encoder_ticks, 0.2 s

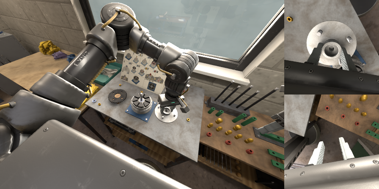R joints 135 50 -125 123 -76 23 124, 431 -360 251, 0 0 -100, 54 -84 0, 39. L joints 109 1 -107 108 -68 13 51, 433 11 153, 0 0 -100, -55 83 0, 45. Torso joints 762. Base. Head 22 49. Camera 123 30 606, 61 25 -75, 38 -92 0
3581,2622,625,3452,1178,2310,3461,39,3292,2058,827,3280,1275,2198,2623,45,762,0,0,2048,2303,2603

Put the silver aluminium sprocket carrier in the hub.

3582,2623,626,3453,1178,2311,3462,39,3338,2140,832,3314,1261,2239,2597,35,762,0,0,2048,2302,2603
